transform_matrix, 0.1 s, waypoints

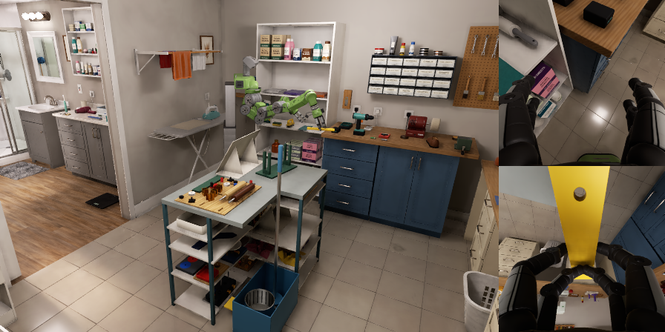R 576 -662 305, 41 -12 -91, 27 96 0, 34, tips 18 -25 146, 18 26 146, -18 7 146, -18 -4 146. L 598 190 184, 70 0 -71, 0 -100 0, 126, tips 18 74 147, 18 -74 147, -18 -74 147, -18 74 147. Base. Camera -104 -3021 896, 5 93 -35, 100 -5 1
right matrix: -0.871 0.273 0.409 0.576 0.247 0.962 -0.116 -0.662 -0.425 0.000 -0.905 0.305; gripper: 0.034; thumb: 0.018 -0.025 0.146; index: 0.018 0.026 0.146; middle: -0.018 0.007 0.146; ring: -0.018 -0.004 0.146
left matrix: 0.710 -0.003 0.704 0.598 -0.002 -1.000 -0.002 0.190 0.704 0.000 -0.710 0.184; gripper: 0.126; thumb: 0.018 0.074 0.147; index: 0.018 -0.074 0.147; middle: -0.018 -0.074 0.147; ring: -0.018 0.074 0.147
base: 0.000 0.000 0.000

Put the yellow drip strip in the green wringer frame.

right matrix: -0.871 0.275 0.407 0.574 0.248 0.962 -0.118 -0.661 -0.424 -0.002 -0.906 0.306; gripper: 0.020; thumb: 0.018 -0.011 0.142; index: 0.018 0.006 0.140; middle: -0.018 -0.011 0.136; ring: -0.018 0.015 0.135
left matrix: 0.705 -0.003 0.709 0.597 -0.001 -1.000 -0.004 0.190 0.709 0.002 -0.705 0.185
base: 0.023 0.006 -0.058
